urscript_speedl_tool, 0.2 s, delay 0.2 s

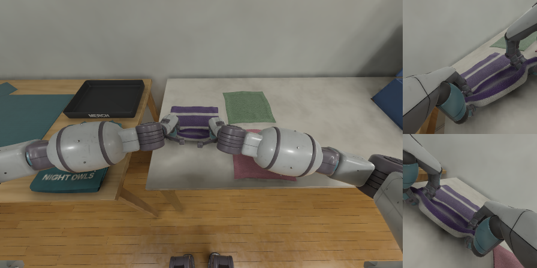R 58 598 413, -4 99 16, -6 -16 98, 13, tips 23 47 149, 30 78 153, 6 83 153. L -129 597 427, 4 99 17, -7 17 -98, 17, tips 23 -42 151, 30 -77 153, 6 -81 153. Base. Head 0 54. Camera 624, 0 81 58, 100 0 0

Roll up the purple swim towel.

speedl(in_tool([0.003, 0.009, 0.001, 0.00, 0.00, 0.00]), a=5) # right
rq_move(255) # right
set_thumb([0.000, 0.005, -0.001]) # right
set_index([0.000, -0.007, -0.001]) # right
set_middle([0.000, -0.005, -0.001]) # right
speedl(in_tool([-0.004, -0.006, 0.002, 0.00, 0.00, 0.00]), a=5) # left
rq_move(255) # left
set_thumb([0.003, -0.020, -0.006]) # left
set_index([0.000, 0.015, -0.003]) # left
set_middle([0.000, 0.011, -0.003]) # left
set_base([0.000, 0.000, 0.00])
set_head([0.00, 0.00])
